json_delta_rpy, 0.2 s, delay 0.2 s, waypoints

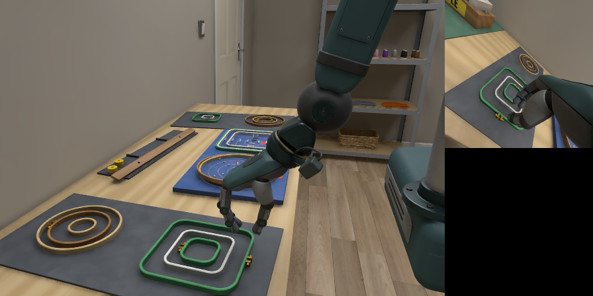R 58 414 83, 0 -3 -100, 3 100 -3, 21, tips 15 29 124, 21 65 126, 4 65 125. Base. Camera -425 310 400, 90 27 -34, 29 -96 0

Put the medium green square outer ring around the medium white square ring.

{"arm": {"position": {"x": -4.6, "y": -4.3, "z": -55.2}, "rotation": {"roll": 0.0, "pitch": -0.2, "yaw": 0.5}, "thumb": {"thumb_x": 0.1, "thumb_y": -0.3, "thumb_z": 0.0}, "index": {"index_x": 0.0, "index_y": 0.3, "index_z": 0.0}, "middle": {"middle_x": 0.2, "middle_y": 0.2, "middle_z": 0.0}}, "base": {"forward": -0.4, "left": 0.0, "turn_left": -0.1}}
